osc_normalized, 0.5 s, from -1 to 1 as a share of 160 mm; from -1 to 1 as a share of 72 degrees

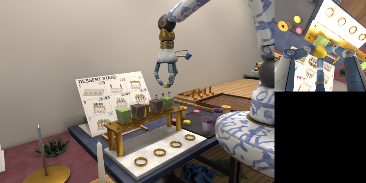R 425 153 250, 0 0 -100, -2 100 0, 33, tips 0 -25 147, 20 12 146, -21 12 146. Base. Camera -152 753 399, 78 -58 -22, -61 -79 -4

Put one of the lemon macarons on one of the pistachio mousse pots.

[-0.002, 0.018, -0.089, 0.000, 0.000, 0.000, 0.74, 0.000, 0.000, 0.000, 0.000, 0.000, 0.000, 0.000, 0.000, 0.000, 0.000, 0.000, 0.000]
